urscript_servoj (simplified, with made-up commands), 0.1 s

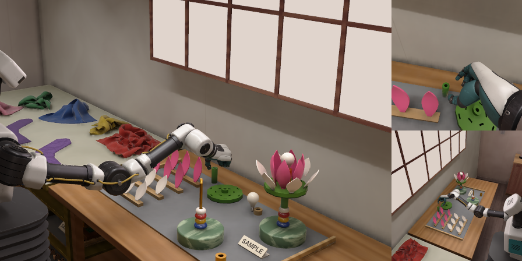R joints 77 6 49 22 -64 13, 817 -216 99, 24 44 -86, 97 -17 19, 28, tips 15 17 124, 15 77 126, 6 43 74, -10 40 66, -21 39 59. Torso joints 190. Base. Camera -442 -1709 915, 58 75 -33, 79 -61 1
servoj([1.3394, 0.0998, 0.8622, 0.3910, -1.1104, 0.2264])
rq_move(181)
set_thumb([0.015, 0.017, 0.124])
set_index([0.015, 0.077, 0.126])
set_middle([0.006, 0.043, 0.074])
set_ring([-0.010, 0.040, 0.066])
set_little([-0.021, 0.039, 0.059])
set_torso([0.190])
set_base([0.000, 0.000, 0.0000])

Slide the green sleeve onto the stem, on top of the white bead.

servoj([1.3591, 0.0388, 0.7785, 0.3023, -1.0063, 0.2677])
rq_move(182)
set_thumb([0.016, 0.017, 0.124])
set_middle([0.006, 0.044, 0.073])
set_base([0.000, 0.000, 0.0001])
